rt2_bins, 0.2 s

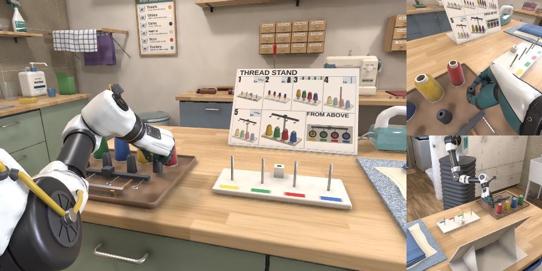R 547 -438 58, 55 3 -83, 5 -100 0, 8, tips 15 30 124, 16 63 125, 6 44 70, -9 40 62, -21 39 56. Base. Camera -147 -407 317, 94 -22 -28, -23 -97 -2

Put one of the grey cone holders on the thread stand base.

0 124 121 155 128 128 123 255 128 129 128 128 128 128 128 128 127 128 128 127 128 127 128 128 128 128
